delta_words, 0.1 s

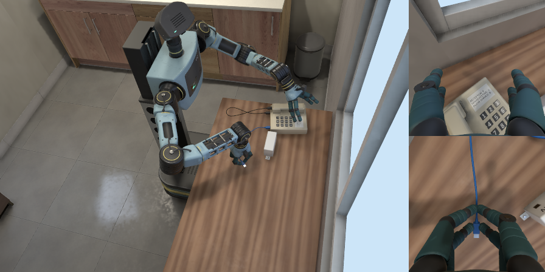R -9 1355 863, -4 100 6, 89 1 46, 0, tips 19 -5 131, 19 6 132, -19 10 130, -19 -12 130. L 308 1294 1068, 51 71 -49, -69 0 -73, 112, tips 19 67 131, 19 -67 131, -19 -67 131, -19 67 131. Base. Camera 1422, -10 80 59, 99 13 0

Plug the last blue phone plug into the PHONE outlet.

R right 22 down 2 away 70 tipaway 1 ccw 25 tipleft 1t500526483i500463471m500466476r500535477 L right 0 close 1t500500500i500499500m500500500r500500500 B500500500
